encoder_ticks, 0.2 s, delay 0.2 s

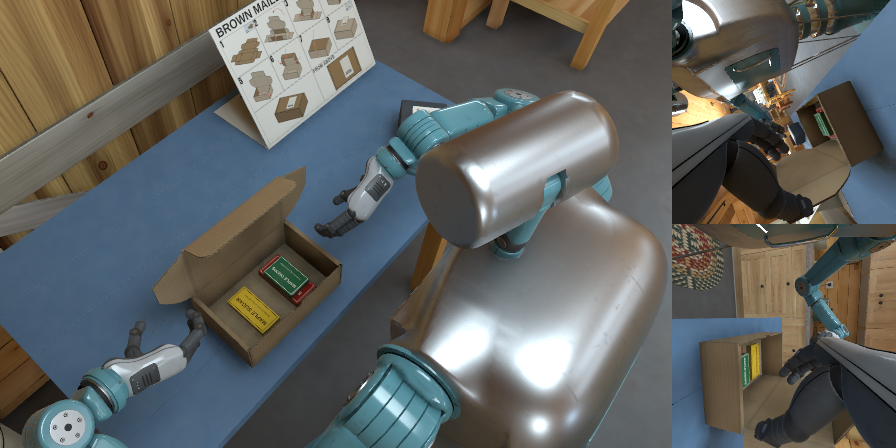R joints 60 47 -55 140 63 -56 -40, 400 -40 979, 62 28 -73, -34 94 7, 62, tips 15 8 125, 21 86 125, 4 86 125. L joints 23 44 21 103 116 -100 -129, 442 312 1013, 68 -60 -42, 66 75 0, 62, tips 15 -8 125, 21 -85 125, 4 -85 125. Torso joints 259. Base. Camera 25 437 1823, 35 -45 -82, -77 -64 3
2735,2583,1418,3641,2765,1414,1596,62,15,8,125,21,86,125,4,86,125,2306,2546,2287,3225,3372,910,586,62,15,-8,125,21,-85,125,4,-85,125,259,0,0,2048

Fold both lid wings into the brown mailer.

2711,2709,1445,3599,2994,1585,1218,62,15,8,125,21,85,125,4,86,125,2306,2546,2286,3225,3371,910,586,62,15,-8,125,21,-85,125,4,-86,125,259,0,0,2048
